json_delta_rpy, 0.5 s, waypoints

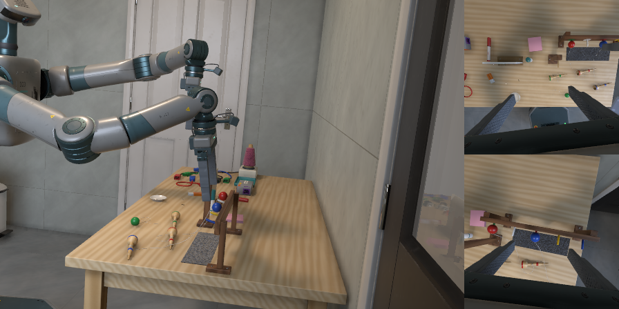R 785 -316 952, 16 10 -98, -11 -99 -12, 128. L 697 3 1103, 0 0 -100, 0 -100 0, 128. Camera 785 -1568 1258, 4 99 -16, 100 -3 9

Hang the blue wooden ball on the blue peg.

{"right": {"position": {"x": 14.4, "y": 28.5, "z": 25.1}, "rotation": {"roll": -7.0, "pitch": -0.5, "yaw": -1.9}}, "left": {"position": {"x": 0.1, "y": 0.0, "z": -0.1}, "rotation": {"roll": -0.1, "pitch": -0.1, "yaw": 0.0}}}
